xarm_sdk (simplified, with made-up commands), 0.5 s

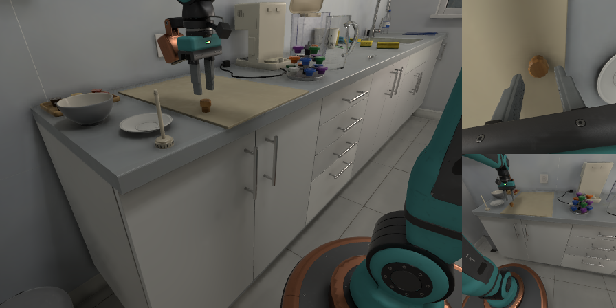R 574 29 921, -1 0 -100, -9 100 0, 40. Camera 109 511 1085, 55 -69 -47, -79 -61 -3
arm.set_servo_cartesian([574.0, 29.0, 921.2, -179.9, -0.3, -174.8])
arm.set_gripper_position(307)

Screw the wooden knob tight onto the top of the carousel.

arm.set_servo_cartesian([574.2, 26.9, 897.0, -179.9, -0.3, -174.9])
